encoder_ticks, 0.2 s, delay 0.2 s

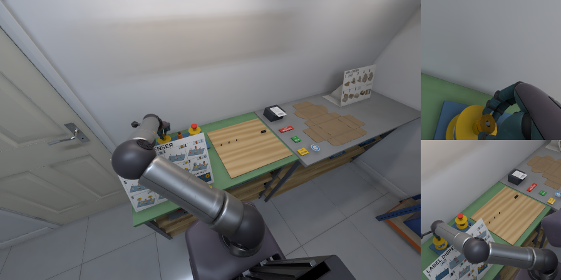R joints -47 60 -49 74 31 31 25, 695 173 117, -1 1 -100, 94 -33 -2, 22, tips 16 27 124, 25 65 125, 6 64 125, -10 42 56, -22 42 51. Torso joints 699. Base. Camera 15 127 763, 62 -25 -75, -37 -93 0
1513,2729,1492,2891,2397,2403,2327,22,16,27,124,25,65,125,6,64,125,-10,42,56,-22,42,51,699,0,0,2048

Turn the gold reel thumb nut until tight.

1522,2717,1514,2898,2390,2383,2287,30,15,23,125,24,70,125,6,70,125,-10,41,56,-21,41,51,699,0,0,2048
